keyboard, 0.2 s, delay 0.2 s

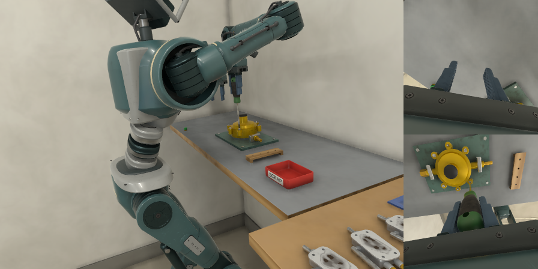R 116 162 1078, -1 100 -2, 44 -2 -90, 33. L 57 245 1456, 0 100 0, 84 0 -54, 50. Base. Camera 380, -3 29 96, 99 11 0

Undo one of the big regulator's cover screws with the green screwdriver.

R> e25 x33
